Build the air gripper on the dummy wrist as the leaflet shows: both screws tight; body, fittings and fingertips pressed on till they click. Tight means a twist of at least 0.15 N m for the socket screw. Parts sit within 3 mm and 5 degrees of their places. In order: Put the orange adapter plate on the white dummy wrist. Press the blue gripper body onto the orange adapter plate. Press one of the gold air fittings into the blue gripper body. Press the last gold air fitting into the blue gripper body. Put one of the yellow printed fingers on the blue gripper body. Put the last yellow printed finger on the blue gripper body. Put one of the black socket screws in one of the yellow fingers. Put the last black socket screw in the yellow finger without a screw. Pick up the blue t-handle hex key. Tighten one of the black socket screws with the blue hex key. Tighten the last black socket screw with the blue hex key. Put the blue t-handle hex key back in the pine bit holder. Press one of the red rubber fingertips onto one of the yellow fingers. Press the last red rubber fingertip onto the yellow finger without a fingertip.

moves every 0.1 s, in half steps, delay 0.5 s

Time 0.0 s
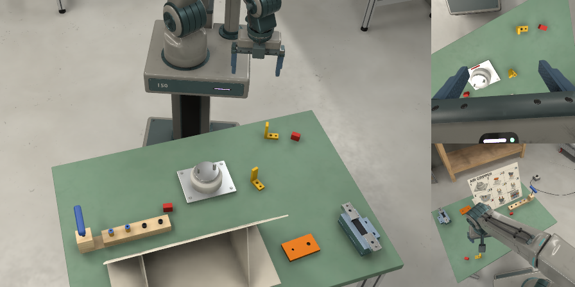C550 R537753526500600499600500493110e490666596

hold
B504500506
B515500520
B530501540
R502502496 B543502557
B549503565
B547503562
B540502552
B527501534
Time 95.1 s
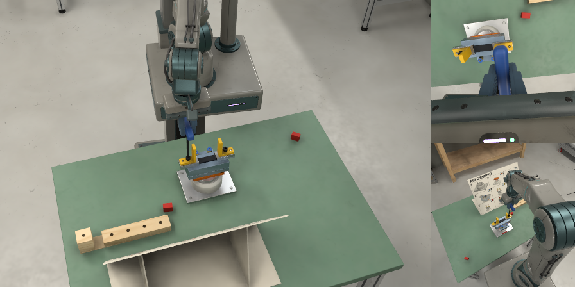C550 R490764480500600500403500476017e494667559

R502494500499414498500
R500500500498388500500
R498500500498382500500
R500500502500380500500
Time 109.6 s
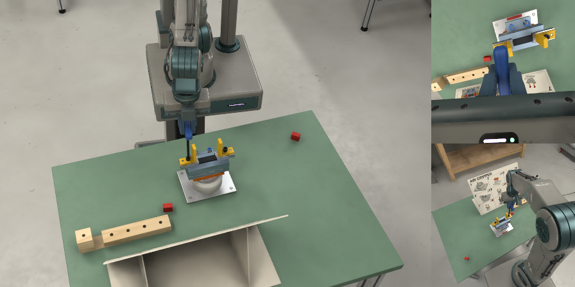C550 R490763480500600500590500543017e493667560

R500498500498382500500
R500500500498382500500
R500500500498382500500
R500500502498388500500
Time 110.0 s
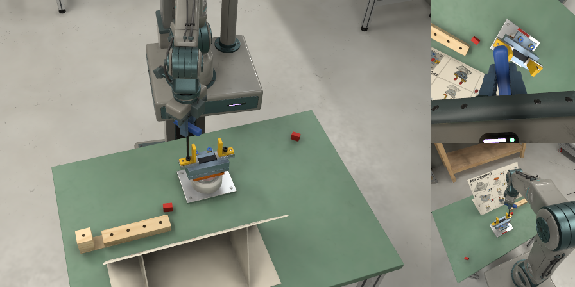C550 R490763480500600501540499592017e492667560

R500500500500426500500
R498504500
R500508500500494500500
R500512500500506500500
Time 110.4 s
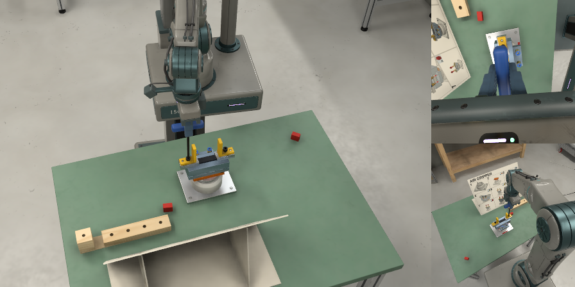C550 R490763480500600500452500587017e492667560

R500508500500542500500
R500504500502584500500
R500502500502608500500
R500502500502612500500
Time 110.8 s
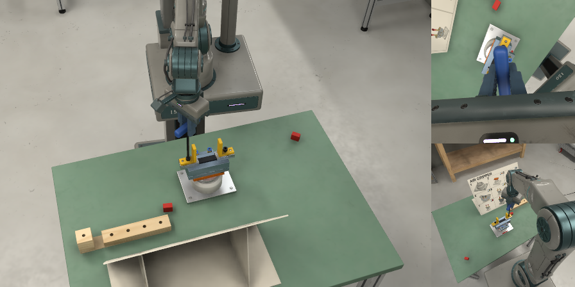C550 R490763480500600500426500567017e492667560

R500502500502612500500
R500502500502612500500
R500502500502614500500
R500502500502614500500
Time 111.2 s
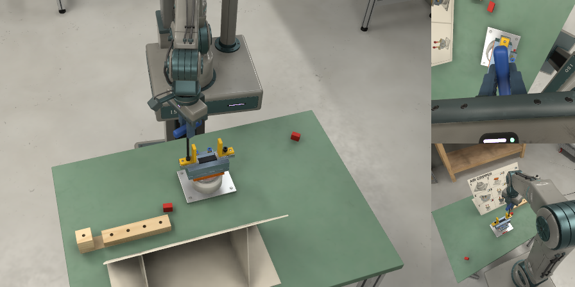C550 R490764480500600500463500593017e492667559

R502502500502612500500
R502502500502612500500
R500502502502612500500
R500502502500612498500
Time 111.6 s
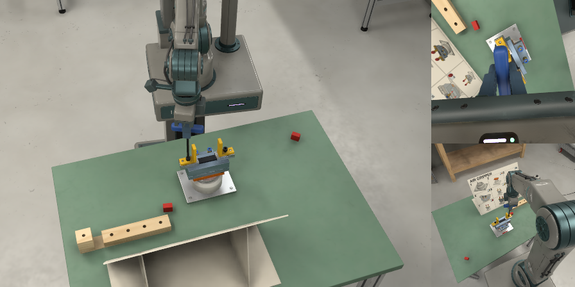C550 R490764480500600500530500596017e492667559

R500502502502612499500
R502502500502612500500
R502502500502612500500e511500497
R502502500502612500500
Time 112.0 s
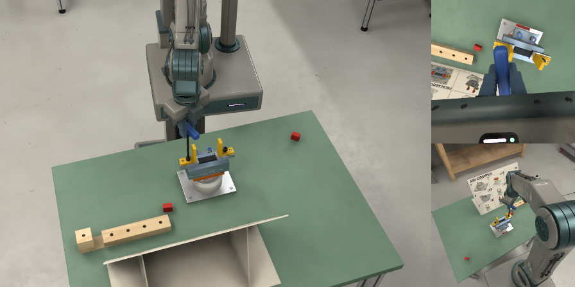C550 R490764480500600500588500547017e493667559

R502502500502612499500
R500502500502612499500
R500502500500612498500
R502502500500606500500
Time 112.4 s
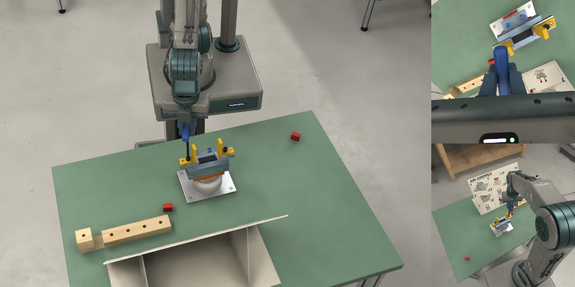C550 R490765480500600500596500472017e493667559

R502502500500570500500
hold
R500502500500504498500
hold
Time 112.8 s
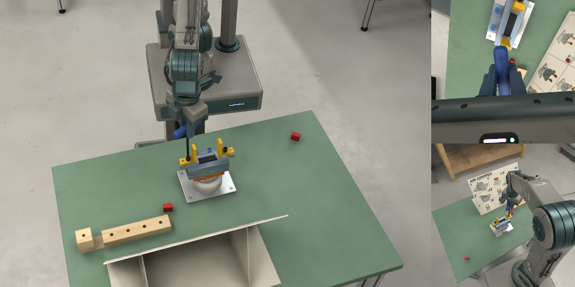C550 R490765480500600500549500413017e494667559

hold
R502502500500514498500
R502502500500530498500
R502502500500538500500
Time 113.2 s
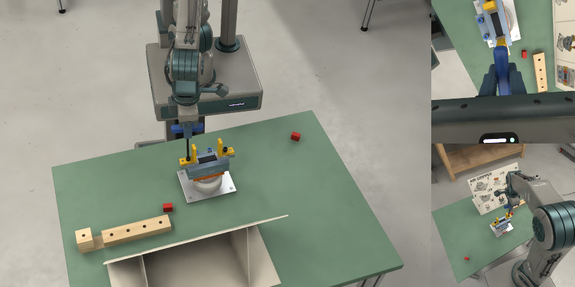C550 R490765480500600500510500401017e495667559

R502502500500538500500
R502502500500536498500
R500502500500536498500
R502502500500538498500
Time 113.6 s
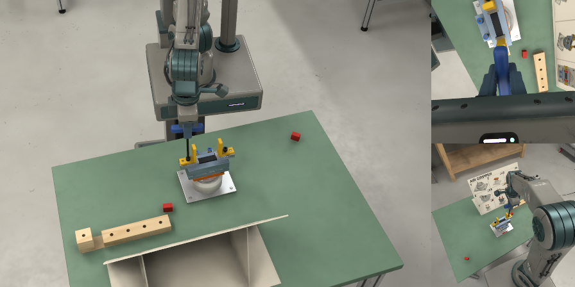C550 R490765480500600500504500400017e495667559

R501502502500538498500
R501502502500538498500
R502502500500538498500
R502502500502538499500
